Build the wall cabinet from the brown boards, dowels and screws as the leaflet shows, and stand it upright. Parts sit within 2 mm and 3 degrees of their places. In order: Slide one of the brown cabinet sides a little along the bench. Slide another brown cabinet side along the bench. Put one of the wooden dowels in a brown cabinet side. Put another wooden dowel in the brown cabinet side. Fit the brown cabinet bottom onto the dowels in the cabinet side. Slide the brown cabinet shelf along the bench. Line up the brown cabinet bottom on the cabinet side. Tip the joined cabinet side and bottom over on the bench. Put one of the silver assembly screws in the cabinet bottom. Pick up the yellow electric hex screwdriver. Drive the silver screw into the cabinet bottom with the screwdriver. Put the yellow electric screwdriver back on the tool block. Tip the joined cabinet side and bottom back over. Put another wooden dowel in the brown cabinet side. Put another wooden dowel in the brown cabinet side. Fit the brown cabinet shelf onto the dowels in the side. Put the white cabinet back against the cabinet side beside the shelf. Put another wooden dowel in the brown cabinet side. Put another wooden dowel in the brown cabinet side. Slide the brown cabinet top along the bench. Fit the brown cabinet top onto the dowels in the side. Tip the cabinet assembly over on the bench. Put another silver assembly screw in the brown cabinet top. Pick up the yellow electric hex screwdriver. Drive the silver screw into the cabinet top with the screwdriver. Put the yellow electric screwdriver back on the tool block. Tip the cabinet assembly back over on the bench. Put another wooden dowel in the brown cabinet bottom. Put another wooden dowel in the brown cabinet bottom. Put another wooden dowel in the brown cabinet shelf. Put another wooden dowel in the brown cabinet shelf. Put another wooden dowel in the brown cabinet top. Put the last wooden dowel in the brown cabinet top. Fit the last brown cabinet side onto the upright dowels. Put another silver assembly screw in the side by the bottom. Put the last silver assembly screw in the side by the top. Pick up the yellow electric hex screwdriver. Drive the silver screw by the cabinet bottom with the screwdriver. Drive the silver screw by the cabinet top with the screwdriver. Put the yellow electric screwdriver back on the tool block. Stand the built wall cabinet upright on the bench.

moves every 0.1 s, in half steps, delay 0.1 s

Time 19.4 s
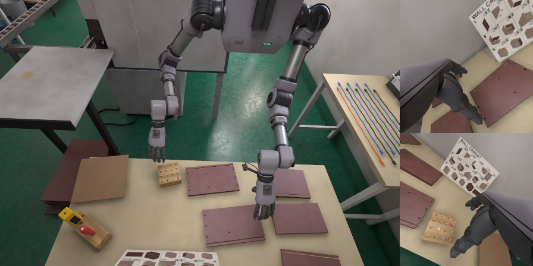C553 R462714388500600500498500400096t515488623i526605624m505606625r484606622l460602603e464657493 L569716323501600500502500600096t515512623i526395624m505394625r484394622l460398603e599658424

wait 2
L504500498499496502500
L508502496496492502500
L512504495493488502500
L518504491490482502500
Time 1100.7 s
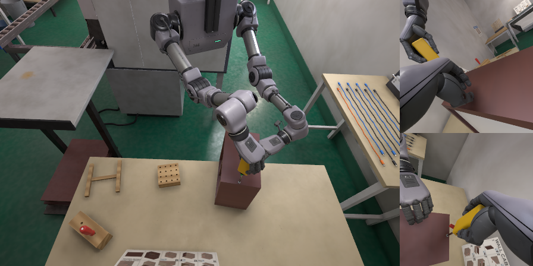C553 R551658341500600500579500439035t513521624i523570625m505572624r487573622l468566609e506645422 L568692368458588479580547538015t516467624i522438625m505438625r488437622l468436610e581651459

hold
R495526506i498475489r501489498 Lt493528502
Rt527558469i498478491
R492526506t530559469r501488497
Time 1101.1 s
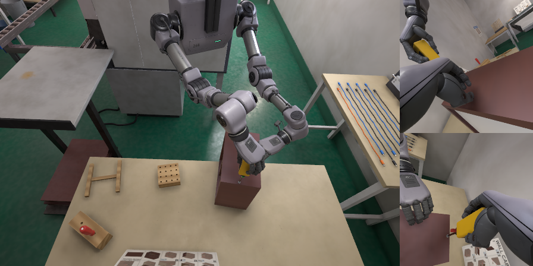C553 R551658341501600500580499440031t495520620i522563623m505572624r486579622l468566609e506645422 L568692368458588479580547538014t516467624i522438625m505438625r488437622l468436610e581651459

hold
Rt531559468r500489498
R493528505t525558471i498477490r501491499
hold
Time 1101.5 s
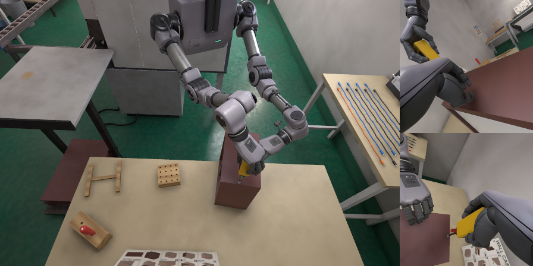C553 R551658342501600500580499440032t496520621i522563623m505572624r486579622l468566609e505646422 L568692368458588479580547538014t516467624i522438625m505438625r488437622l468436610e581651459

Lt493527502
Rr501491499
Lt493528502
R494526508
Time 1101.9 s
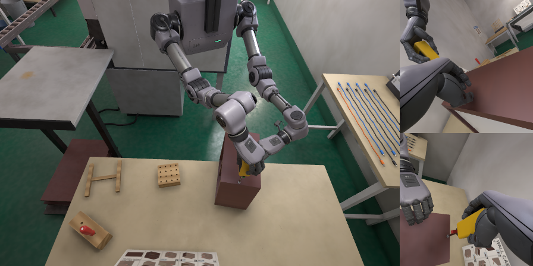C553 R551659341502600500579499439030t491521619i522561623m505572624r486580622l468566609e505646423 L568692368458588479580547538014t516467624i522438625m505438625r488437622l468436610e581651459

R494528508
hold
hold
Lt492527502
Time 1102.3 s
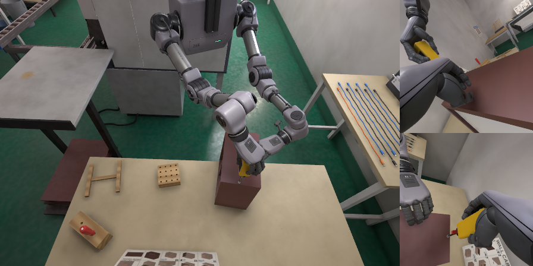C553 R551659342502600500579499439029t489521619i522559622m505572624r486581622l468566609e506646423 L568692368458588479580547538014t516467624i522438625m505438625r488437622l468436610e581651459

hold
R492528504
hold
hold
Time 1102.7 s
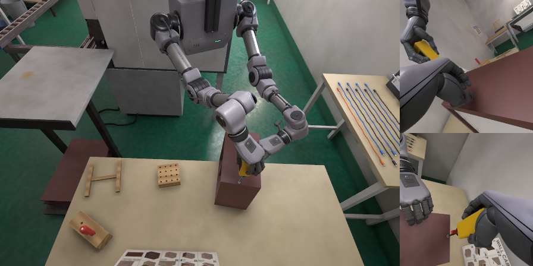C553 R551659341502600500579499439029t489521619i522560622m505572624r486581622l468566609e506646423 L568692368458588479580547538014t515467623i522438625m505438625r488437622l468436610e581651459

hold
hold
hold
hold
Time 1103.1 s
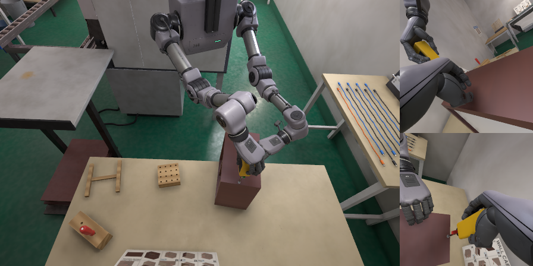C553 R551659341501600500580499440029t489521619i522559622m505572624r486581622l468566609e505646423 L568692368458588479580547538014t515467623i522438625m505438625r488437622l468436610e581651459

Lt493528502
R492528506
hold
hold
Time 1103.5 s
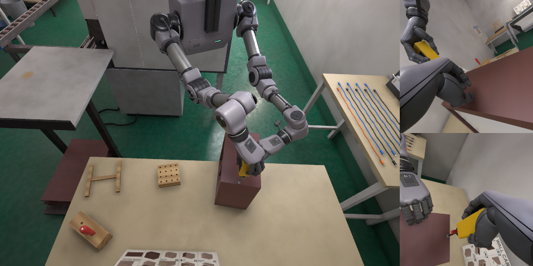C553 R551659341501600500579499439030t490521619i522560622m505572624r486581622l468566609e506646423 L568692368458588479580547538014t515467623i522438625m505438625r488437622l468436610e581651459

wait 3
R494528508
R495528509
R497528510503504505500
R498530509502504507500
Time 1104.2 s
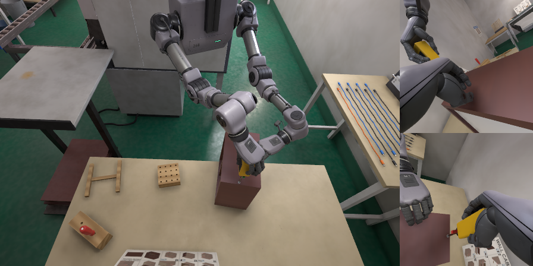C553 R551659342501600500579499438030t490521619i522560622m505572624r486581622l468566609e506646423 L568692368458588479580547538014t515467624i522438625m505438625r488437622l468436610e581651459

R498528509
R498528512503504505500
R498528512502506507500
R499528510
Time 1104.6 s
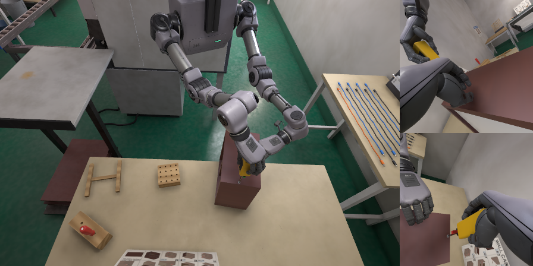C553 R552659342500600498579499439029t489521619i522559622m505572624r486581622l468566609e507646424 L568692368458588479580547538014t515467624i522438625m505438625r488437622l468436610e581651459

R498528509503506505500 Lt493528501
R497528510503506505500
R497528510502506504500
R497528510502506504500
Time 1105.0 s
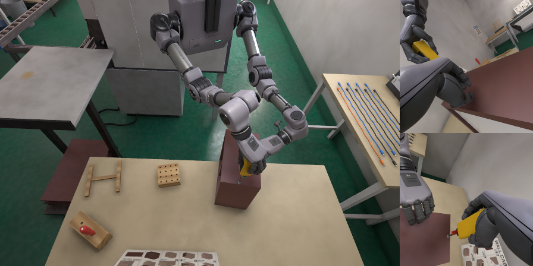C553 R553659343498600497580500439029t488521619i522559622m505572624r486581622l468566609e508647425 L568692368458588479580547538015t515468623i522438625m505438625r488437622l468436610e581651459

R498528509503508505500
R496528507 Lt493527503
hold
hold
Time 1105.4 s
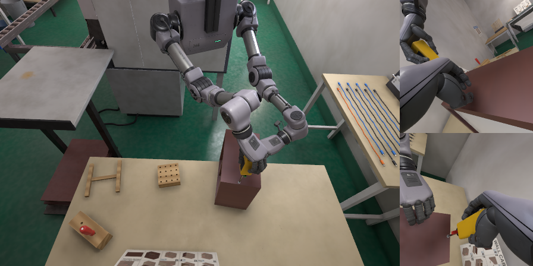C553 R553659343497600496579500439029t488521619i522559622m505572624r486581622l468566609e509647425 L568692368458588479580547538015t515467623i522438625m505438625r488437622l468436610e581651459

hold
hold
R495528506 Lt493527502
hold
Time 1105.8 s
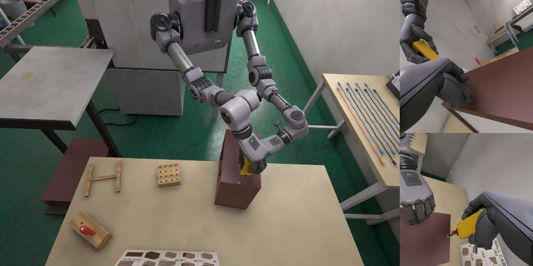C553 R553660343497600496580500439029t488521619i522559622m505572624r486581622l468566609e509647425 L568692368458588479580547538015t515467623i522438625m505438625r488437622l468436610e581651459

hold
hold
hold
hold
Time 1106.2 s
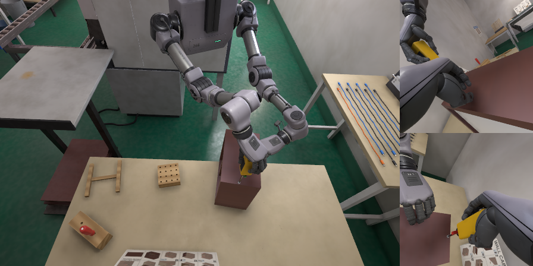C553 R553660343497600496580500440029t488521618i522558622m505572624r486581622l468566609e509646425 L568692368458588479580547538015t515467623i522438625m505438625r488437622l468436610e581651459

R494528508
R494530508
R494532508 Lt494526503
hold
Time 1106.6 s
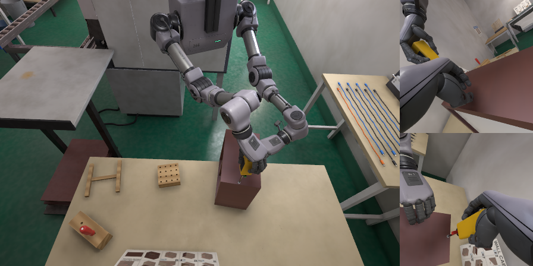C553 R553660343497600496580500440029t488521618i522558622m505572624r486580622l468566609e509647425 L568692368458588479580547538014t516467624i522438625m505438625r488437622l468436610e581651459

R495532509
Lt493527502
hold
hold
R492534509 Lt493528501
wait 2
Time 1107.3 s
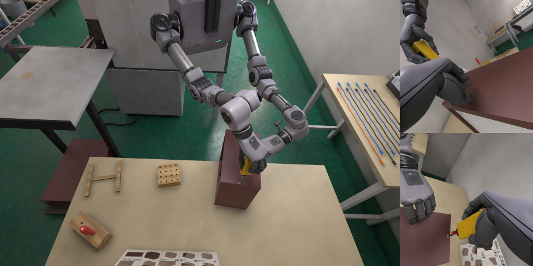C553 R553660343497600495580500440029t488521618i522558622m505572624r486580622l468566609e509647426 L568692368458588479580547538014t516467624i522438625m505438625r488437622l468436610e581651459

R494532508
hold
R494534508 Lt492527501
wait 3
R495530506
R496526505 Lt493527502
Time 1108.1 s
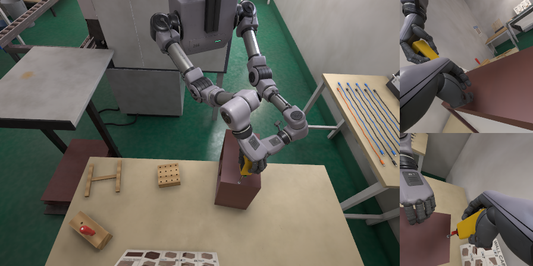C553 R553660343497600495580500440029t488521618i522558622m505572624r486580622l468566609e509647426 L568692368458588479580547538015t515467623i522438625m505438625r488437622l468436610e581651459

R497520503
R500516503
R502510501
R501506498
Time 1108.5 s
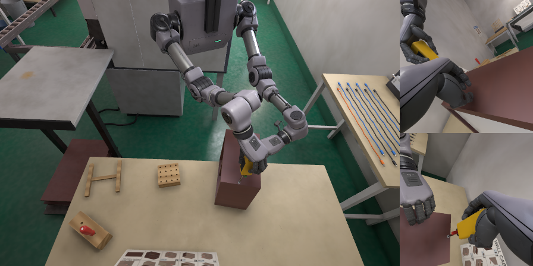C553 R554660343496600497580501440029t488521618i522558622m505572625r486580622l468566609e509645425 L568692368458588479580547538014t515467623i522438625m505438625r488437622l468436610e581651459

R501502498
R501500498500506500500
R500500500500502500500
R499500502499496502500 Lt495528503
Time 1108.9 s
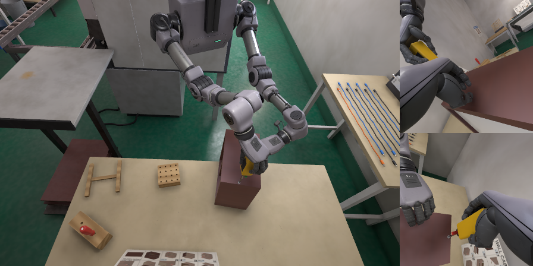C553 R554660343496600498580502440029t488521619i522558622m505572625r486580622l468566609e509644424 L568692368458588479580547538014t514467623i522438625m505438625r488437622l468436610e581651459

R497500503499490502500 Lt496528503
R496500505499486502500
R496500505500482500500
R496500505500482500500t528557472i498478489 Lt496528502
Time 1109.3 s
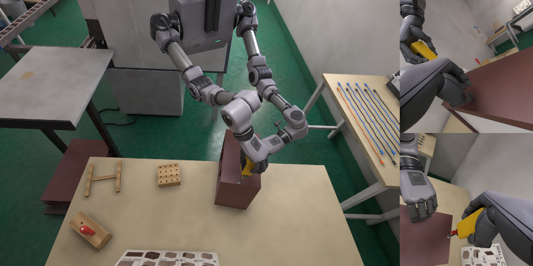C553 R554659343496600498586503449030t492521620i522561623m505572625r486580622l468566609e507643422 L568692368458588479580547538014t515467624i522438625m505438625r488437622l468436610e581651459

R497502503500484500500
R499502504497488500500
R499498504497494500500t525556472m500481493 L500518506
R500496503500498500500 L500514506t496527502
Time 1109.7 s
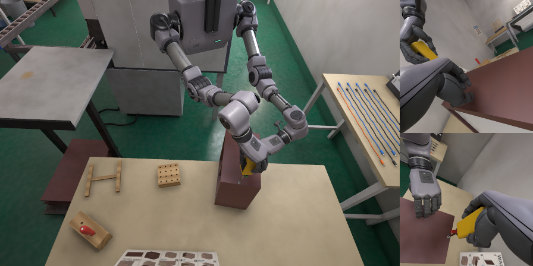C553 R553659344496600497591502459031t493521620i522562623m505572625r486580622l468566609e506643421 L568692368458588479580547538015t515467624i522438625m505438625r488437622l468436610e581651459

R502492501 L502508504
R502488501 L505506504
R502484501t525556473 L505506504
R500480500 Lt497520501
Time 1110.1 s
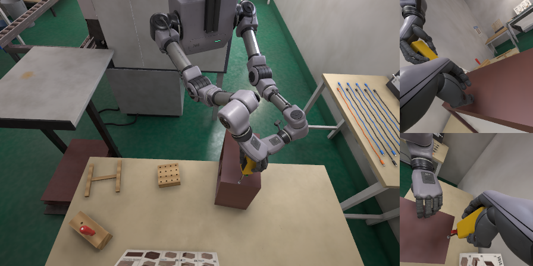C553 R553658344496600497591502459030t492521619i522562623m505572625r486580622l468566609e506641421 L568691368458588479580547538021t514474625i522438625m505438625r488437622l468436610e581650459

R499476502 Lt498517501
R499472502t525555474 Lt498515501
R502474501 Lt499513501
R502480501 Lt499512501
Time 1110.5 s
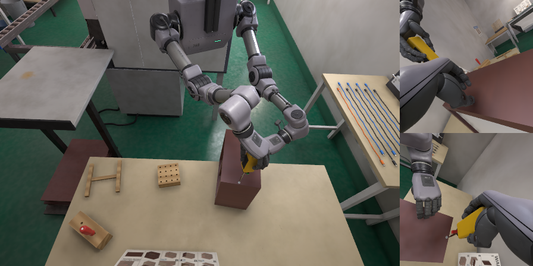C553 R553652344496600497591502459030t491522619i522561623m505572625r486580622l468566609e507638420 L568691368458588479580547538023t514475626i522438625m505438625r488437622l468436610e581650459

R502490501 Lt499511501
Rt524555474 Lt499510501
Lt499509500
Lt499508500
